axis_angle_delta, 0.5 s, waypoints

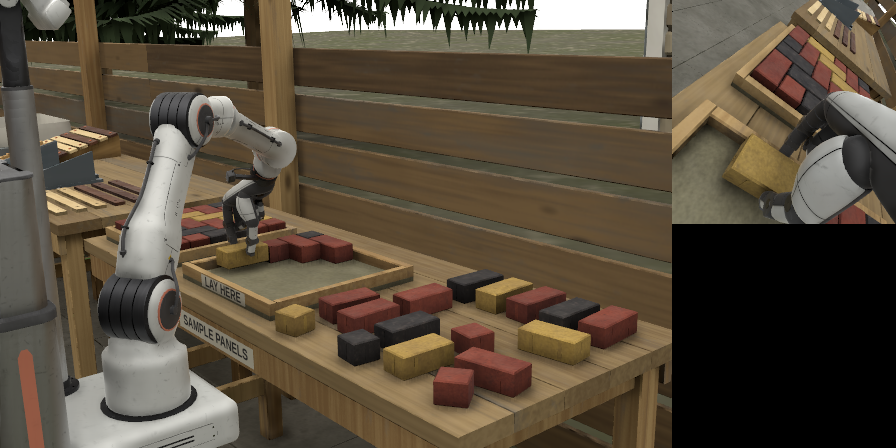R 522 455 67, 0 -1 -100, -3 100 -1, 32, tips 23 30 177, 23 103 179, 9 64 89, -14 61 80, -31 59 73. Base. Camera -466 -1337 630, 56 79 -25, 81 -59 -3

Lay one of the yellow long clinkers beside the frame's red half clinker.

position: 0.2 0.3 -0.9; rotation: 0.69 -0.72 -0.08 0.2; gripper: 3.2; thumb: 0.0 -0.1 0.0; index: 0.0 0.1 0.0; middle: 0.0 0.0 0.0; ring: -0.1 0.0 0.0; little: 0.1 0.0 0.0
base: 0.0 0.0 0.0
